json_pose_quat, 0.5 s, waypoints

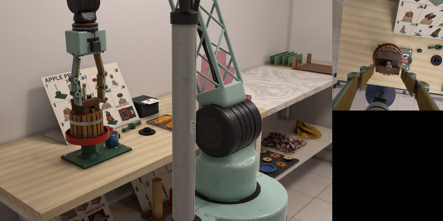R 644 29 253, 0 0 -100, 8 -100 0, 92. Base. Camera -640 832 683, 70 -64 -31, -68 -73 -1
{"arm": {"position": [0.644, 0.029, 0.253], "rotation": [0.001, 0.999, 0.042, 0.002], "gripper": 0.092}, "base": [0.000, 0.000, 0.000]}

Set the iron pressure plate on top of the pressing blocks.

{"arm": {"position": [0.656, -0.024, 0.334], "rotation": [-0.003, 0.999, 0.042, 0.001], "gripper": 0.056}}
